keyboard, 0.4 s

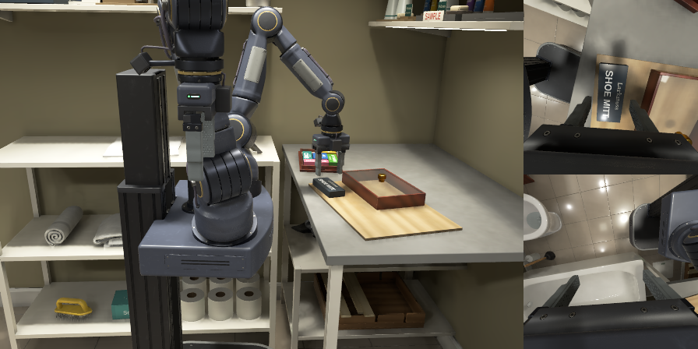R -89 202 668, 0 100 0, 3 0 100, 110. L 225 456 1402, 0 100 0, 95 0 30, 65. Base. Camera 531, 0 32 95, 100 -1 0

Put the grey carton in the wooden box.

L> a1 f16 w1
